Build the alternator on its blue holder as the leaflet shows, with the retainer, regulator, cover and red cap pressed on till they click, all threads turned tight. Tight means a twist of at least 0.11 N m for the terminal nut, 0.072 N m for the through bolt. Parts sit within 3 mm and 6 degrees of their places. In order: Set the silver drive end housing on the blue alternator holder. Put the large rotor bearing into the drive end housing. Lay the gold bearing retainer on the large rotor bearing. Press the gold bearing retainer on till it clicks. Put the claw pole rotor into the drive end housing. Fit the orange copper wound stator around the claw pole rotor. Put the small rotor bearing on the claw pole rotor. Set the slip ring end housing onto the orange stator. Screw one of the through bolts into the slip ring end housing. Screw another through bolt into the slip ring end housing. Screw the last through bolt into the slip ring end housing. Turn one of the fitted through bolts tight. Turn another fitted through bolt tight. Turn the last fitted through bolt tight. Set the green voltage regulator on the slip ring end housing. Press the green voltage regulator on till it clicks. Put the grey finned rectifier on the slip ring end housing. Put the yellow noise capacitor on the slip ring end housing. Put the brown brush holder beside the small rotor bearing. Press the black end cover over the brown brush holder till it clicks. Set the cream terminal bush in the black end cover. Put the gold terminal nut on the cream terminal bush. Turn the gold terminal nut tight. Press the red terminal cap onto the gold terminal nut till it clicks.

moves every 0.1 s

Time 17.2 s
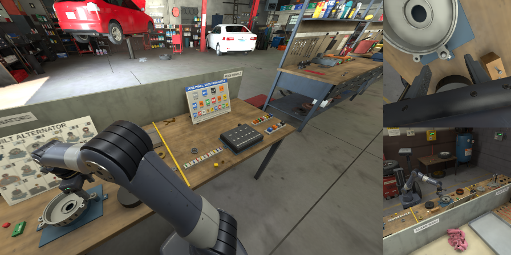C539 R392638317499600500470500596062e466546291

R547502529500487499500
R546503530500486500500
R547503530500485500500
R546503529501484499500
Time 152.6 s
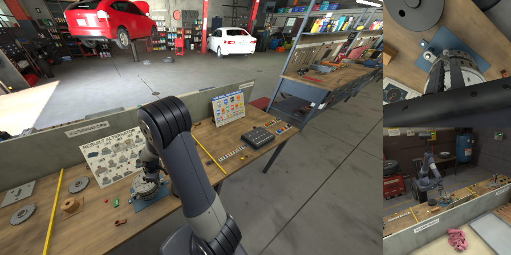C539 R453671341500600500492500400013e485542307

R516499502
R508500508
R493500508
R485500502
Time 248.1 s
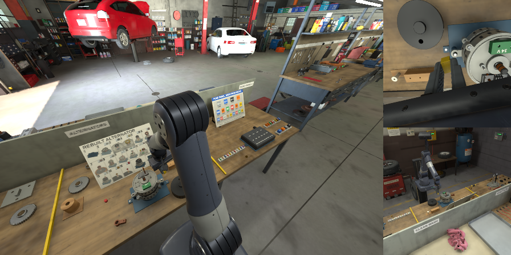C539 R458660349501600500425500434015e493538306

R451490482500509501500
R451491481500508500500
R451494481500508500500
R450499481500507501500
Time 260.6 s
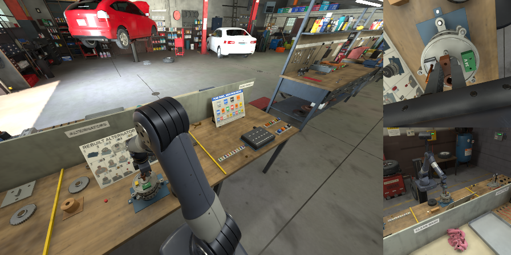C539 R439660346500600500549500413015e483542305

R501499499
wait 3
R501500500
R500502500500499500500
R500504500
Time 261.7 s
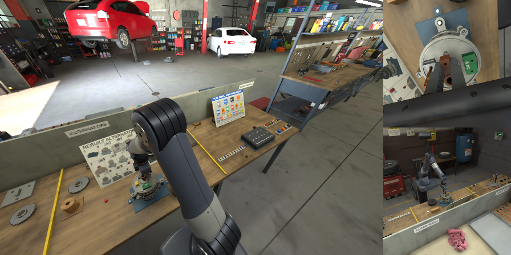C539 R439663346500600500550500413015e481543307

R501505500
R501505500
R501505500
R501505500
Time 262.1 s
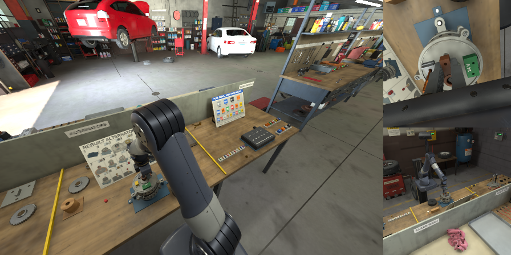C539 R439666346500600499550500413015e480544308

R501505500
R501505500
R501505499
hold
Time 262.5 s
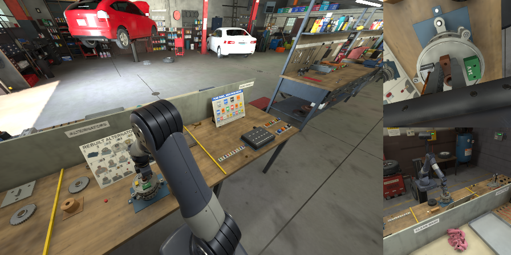C539 R439668346500600500550500413015e479545309

hold
R501501500500500501510
R501500500
R501499500500500500500
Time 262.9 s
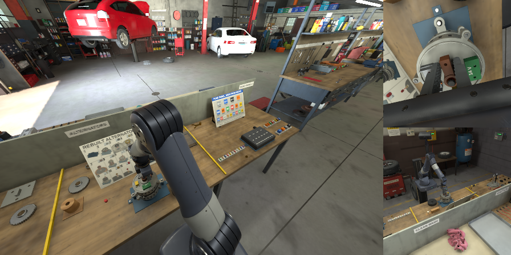C539 R439668346499600500550500413025e479545309

hold
hold
hold
R501483500
R503467500500502500523
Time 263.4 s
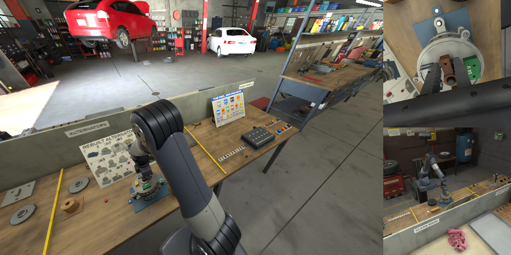C539 R439665346500600500550500413025e481544307

R512461502500512500500
R524468506500522500500
R539491510500531500500
R549516512500536500500
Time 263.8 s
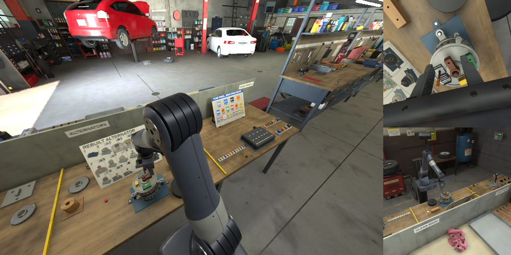C539 R448654349499600500522500402048e490538303

R552529513500539500500
R553532513500542500500
R550535512500542499500
R548539511500541499500
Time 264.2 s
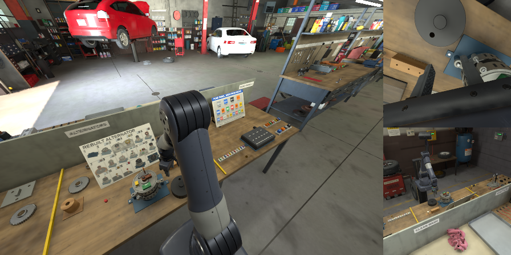C539 R471668354500600500461500408048e495540312

R546540511500538499500
R545539511500533499500
R537533509500524499500
R527524506500516500500
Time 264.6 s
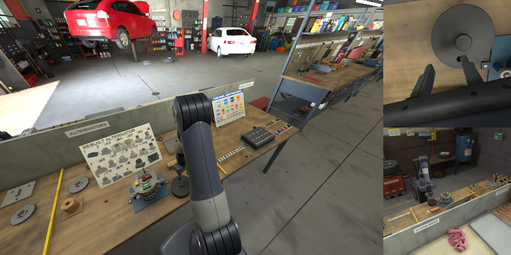C539 R489684358500600499422500437048e499548326

R517514503501509500500
R509507501
R503503500500501499500
hold
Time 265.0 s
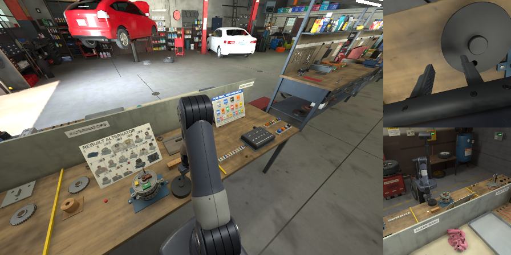C539 R494688359500600499417500444048e501551331

hold
hold
R501499500
R499499498
R492499486500501500500
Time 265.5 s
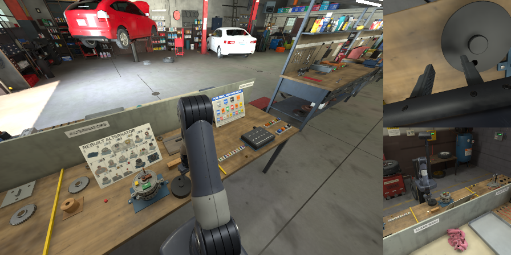C539 R493688359501600499417500444048e501551330

R485500473500502500500
R483499469501502501500
R484499472500502501500
R489499481
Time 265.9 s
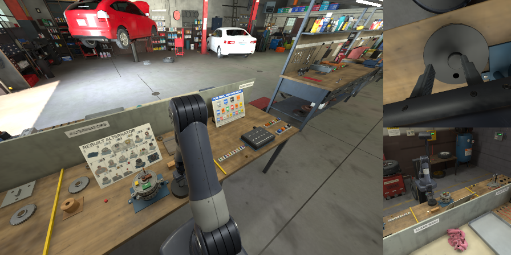C539 R487688347500600500415500447048e495548326

R495500490
R499500496
hold
hold
hold
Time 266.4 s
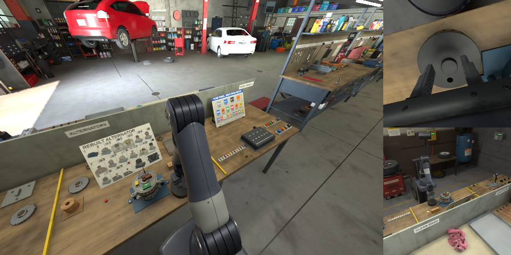C539 R485688345500600499415500447048e494548325

R497507506
R494515511500501500500
R495517508
R498513503
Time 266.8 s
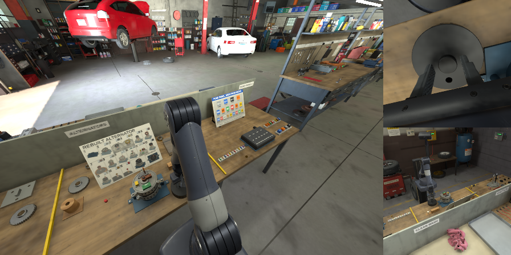C539 R483693348500600499415500448048e492553329

R501507500
R501502500
hold
R500500500500500500460
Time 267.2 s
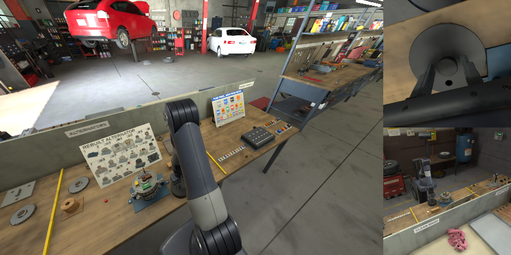C539 R483695348500600499415500448048e491554331

R501500500500500500460
R501500500500500500460
R500500499500500500464
R500500499
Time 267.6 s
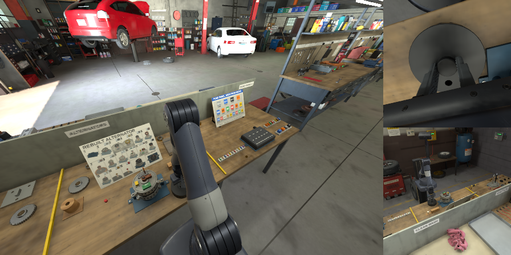C539 R483695348500600499415500448033e491554331

hold
hold
hold
R501484500
R500467500
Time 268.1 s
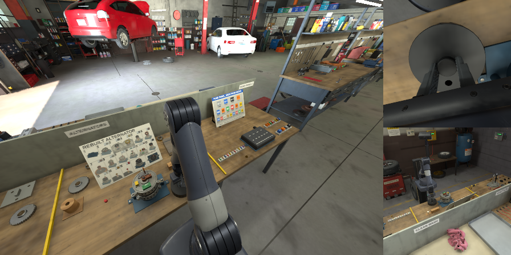C539 R483691348500600499415500448033e492552329

R496456499500501500500
R491451498500502500500
R486449498500503500500
R483450497500504500500
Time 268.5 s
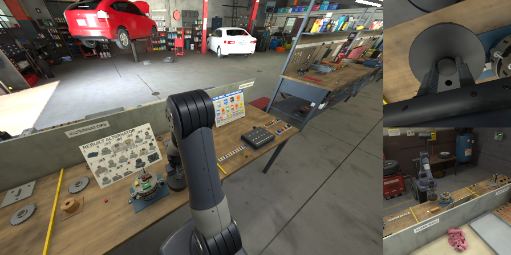C539 R478670348500600500413500451033e497540312

R480452497500504500500
R476454497500503500500
R468460497500503500500
R461468496500504500500
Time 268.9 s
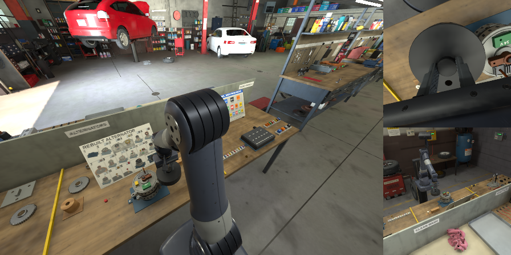C539 R466651346501600500410501455033e500534298

R456473495500504500500
R454477495500503501500
R452483495499503501500
R452490495499503501500
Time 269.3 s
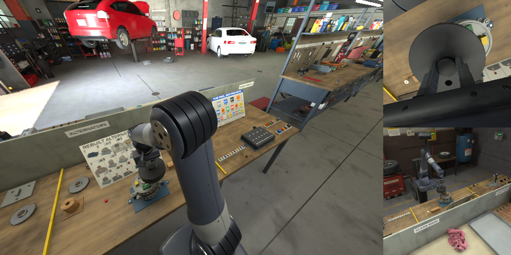C539 R445642344501600499408501460033e495534296

R460499495
R471505496500501501500
R482504498
R492502499
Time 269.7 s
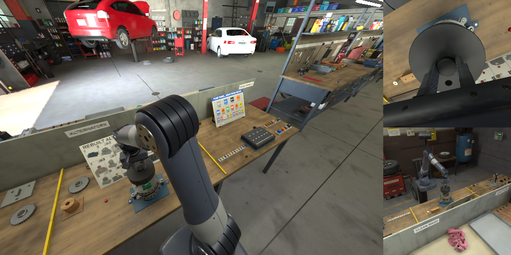C539 R434643343500600499408500462033e487537298

R498500500
hold
hold
hold
R502509499
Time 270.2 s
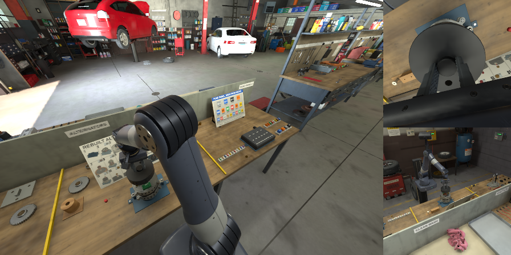C539 R433644343500600500408500462033e487538299

R502519499500501500500
R502525499
R501525500
R501522500
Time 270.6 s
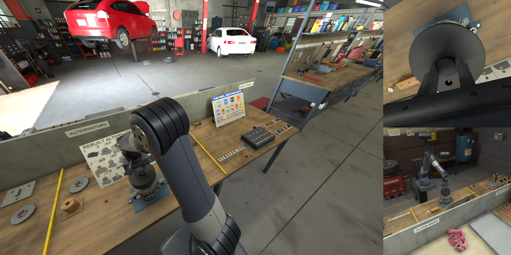C539 R433655343500600499407500462033e483540302

R501518500
R501511500
R501505500
R501501499
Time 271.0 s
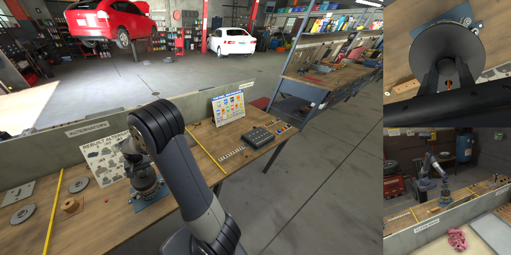C539 R433660343500600499407500462033e480542304

hold
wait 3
R501500500500499500500
R501501500
R501503500
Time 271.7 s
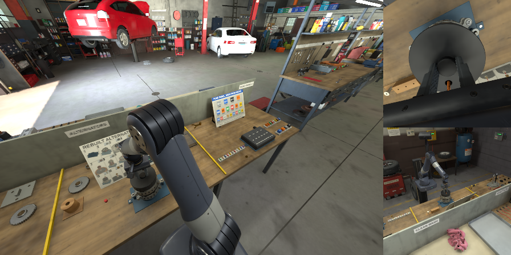C539 R433660343500600499408500462033e480543304

R501505500
R501505500
hold
R501499500
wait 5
R501503500
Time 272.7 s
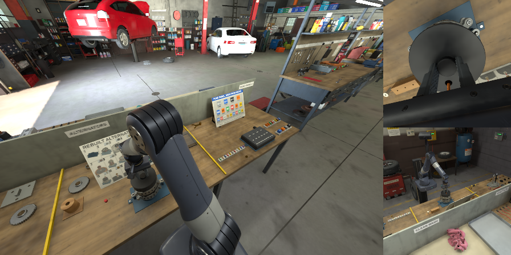C539 R433661343500600499408500462033e479543305

R501507500
R501510500
R501513500
R501513500
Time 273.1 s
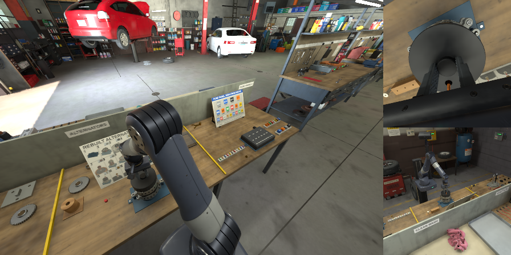C539 R433662343500600500408500462033e478543306

R501512500
R501506500
R501501500
R501500500
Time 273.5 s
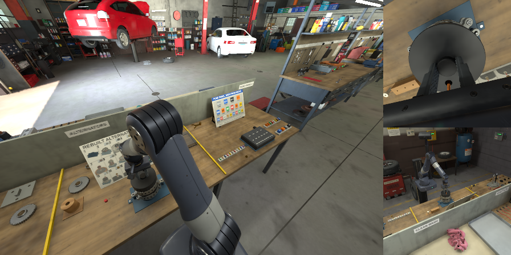C539 R433662343500600500408500462033e479543305

hold
hold
R501500500500500499510
hold
R501499500
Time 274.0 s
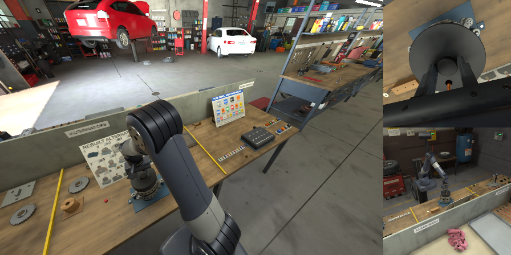C539 R433662343500600500408500462042e479543305

hold
hold
hold
R502485501
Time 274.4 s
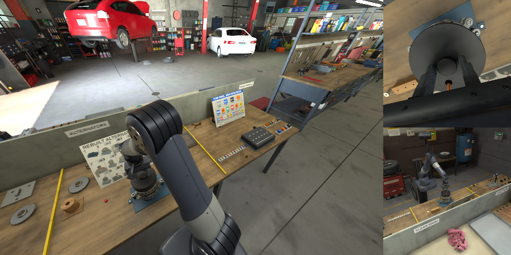C539 R433662343501600500408501462043e479543305

R504471503
R514472514500501500500
R524482526500503500493
R531493534500504500500
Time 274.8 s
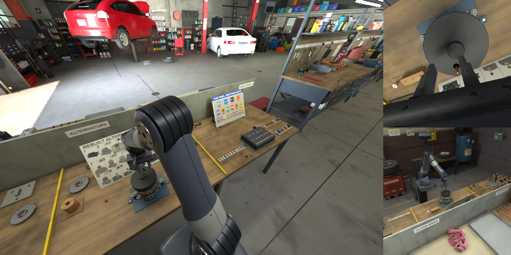C539 R439651349501600500407501464036e486540304

R534503536500505500500
R534511537500506500500
R532515535500506500500
R531520534500507500500
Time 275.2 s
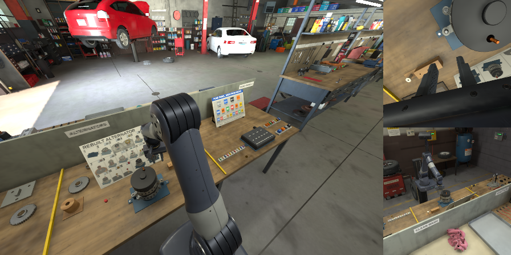C539 R453655365500600499404500471036e490542312

R531524533500507500500
R529526532501507499500
R529526532501508499500
R529526531500508500500
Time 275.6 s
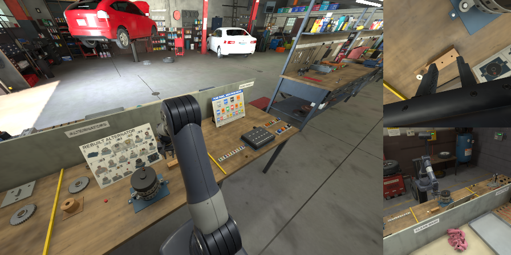C539 R466666379501600499402501482036e492549325

R529526531500507500500
R529527532501507500500
R529526532501506500500
R529526531501506500500
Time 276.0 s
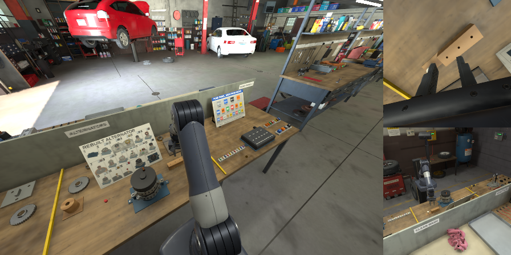C539 R478678393500600499400500493036e496559337

R528525530501505500500
R524521525501504500500
R519516519500503500500
R511509511
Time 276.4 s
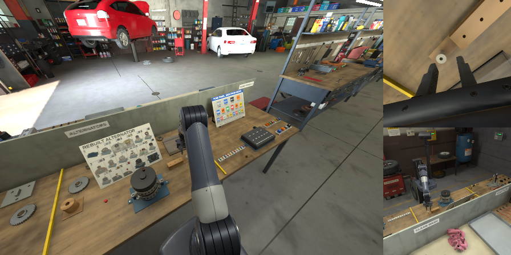C539 R489688404500600499400500499036e501569347

R506504505
hold
hold
hold
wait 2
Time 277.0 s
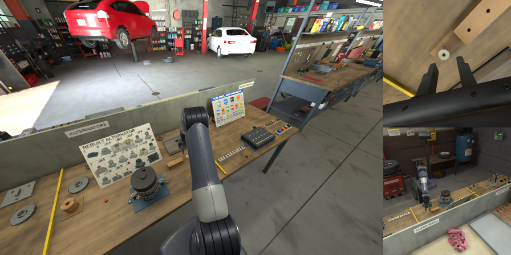C539 R490689405500600499400500499036e502570348

R499499499
hold
hold
hold
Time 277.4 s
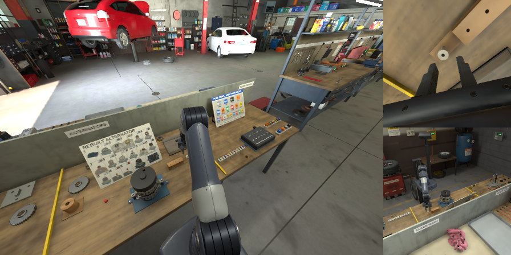C539 R490689405500600499400500499036e502570348

R502503496500506500500
R503506494500511500500
R503509493501512500500
R502511494501510500500
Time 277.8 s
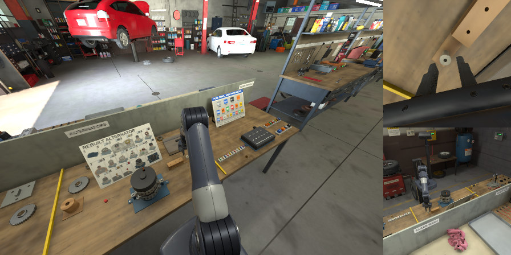C539 R491692403500600499401500514036e502570348

R501511495500506500500
R501509497
R501506499
R501503499
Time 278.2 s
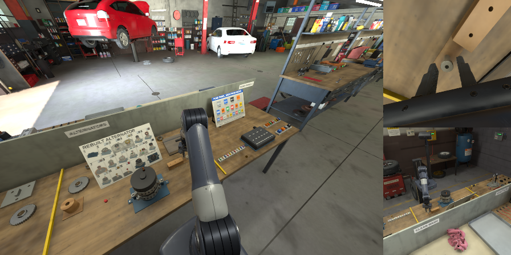C539 R491696403500600499401500517036e502573349

hold
hold
R500499500500500500464
hold
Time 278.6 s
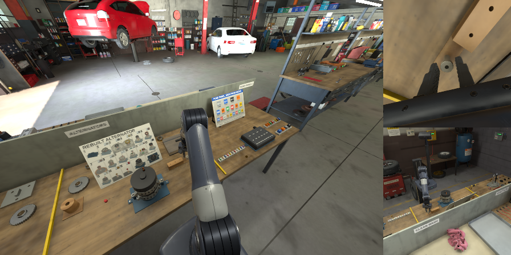C539 R491696403500600499401500517027e502573350

hold
hold
hold
hold
R500483498
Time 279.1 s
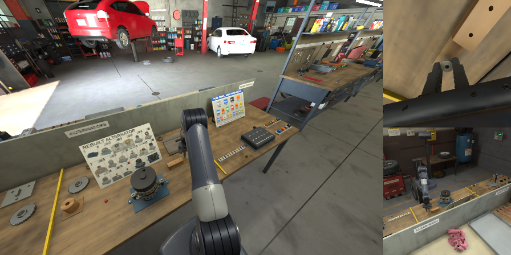C539 R491695402500600499401501517021e502573349

R498466496
R489459489
R478460481
R470464474
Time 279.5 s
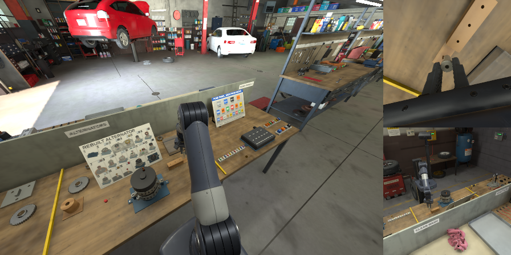C539 R484678397500600499401500517021e500562341

R466469469
R465472468
R465473469
R465472469
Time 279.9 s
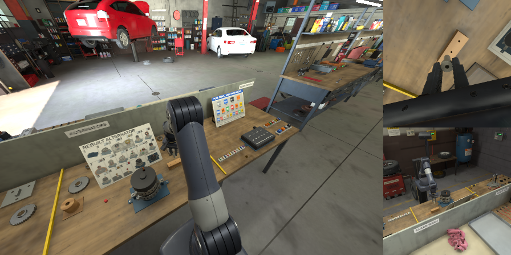C539 R468666384501600499401501517021e494551329

R465472469
R465473469
R465473469
R465472469
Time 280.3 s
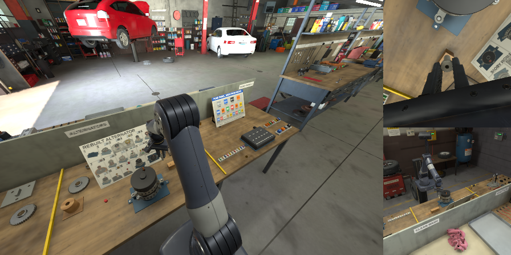C539 R453654370501600499401501517021e490544316

R465472469500500501500
R465474468
R465478469
R470488474
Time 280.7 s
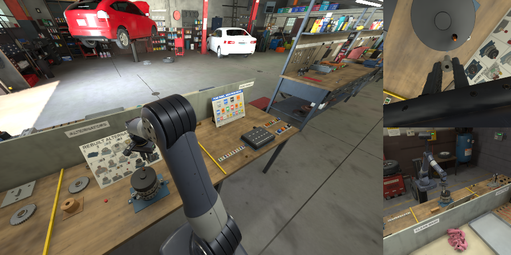C539 R437644357500600500401500517021e487540306

R478500480
R487504488
R494502494
R499500498
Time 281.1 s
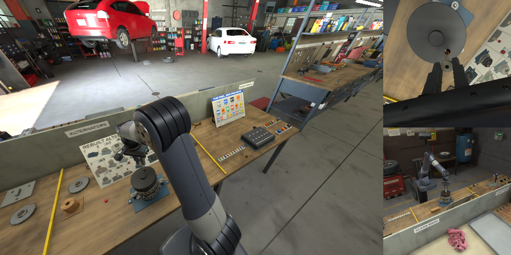C539 R432645353500600499401500517021e484541304

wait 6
R502499500
hold
hold
R501500500
hold
hold
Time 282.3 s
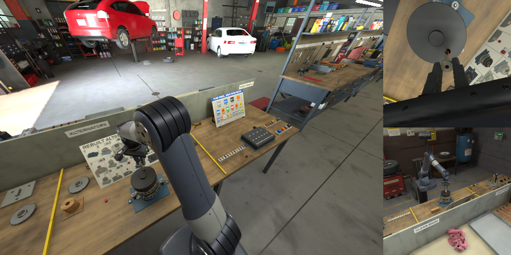C539 R432645353500600499401500517021e484541304

R501501500
R500503499
R500504499
R500505499
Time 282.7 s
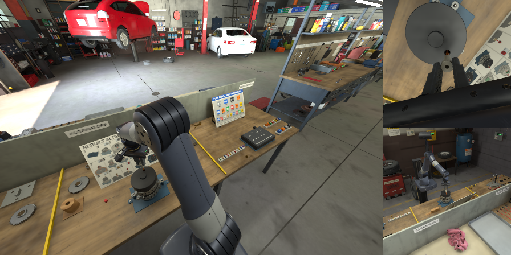C539 R431647353500600499401500517021e483541305

R501505500
R501505500
R501505500
R501505500
